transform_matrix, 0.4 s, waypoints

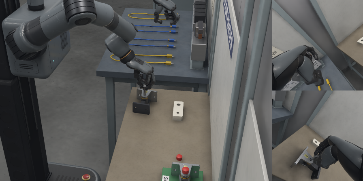R 484 2 100, 5 -4 -100, 100 0 5, 6, tips 17 35 123, 25 58 124, 6 57 124, -14 43 57. L 527 311 252, 1 0 -100, -100 0 -1, 21, tips 17 -20 108, 26 -72 109, 6 -44 75, -13 -41 66. Base. Camera 728 -1373 946, -17 83 -53, 98 20 0
right matrix: -0.002 0.999 0.053 0.484 0.999 0.004 -0.040 0.002 -0.040 0.053 -0.998 0.100; gripper: 0.006; thumb: 0.017 0.035 0.123; index: 0.025 0.058 0.124; middle: 0.006 0.057 0.124; ring: -0.014 0.043 0.057
left matrix: -0.003 -1.000 0.012 0.527 -1.000 0.003 0.005 0.311 -0.005 -0.012 -1.000 0.252; gripper: 0.021; thumb: 0.017 -0.020 0.108; index: 0.026 -0.072 0.109; middle: 0.006 -0.044 0.075; ring: -0.013 -0.041 0.066
base: 0.000 0.000 0.000

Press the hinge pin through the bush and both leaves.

right matrix: -0.002 0.999 0.052 0.484 0.999 0.004 -0.039 0.002 -0.039 0.052 -0.998 0.086; gripper: 0.000; thumb: 0.019 0.062 0.112; index: 0.024 0.045 0.119; middle: 0.006 0.044 0.117; ring: -0.013 0.043 0.057
left matrix: -0.002 -1.000 0.012 0.527 -1.000 0.003 0.005 0.311 -0.005 -0.012 -1.000 0.252; thumb: 0.017 -0.021 0.108; middle: 0.006 -0.044 0.074; ring: -0.013 -0.040 0.067
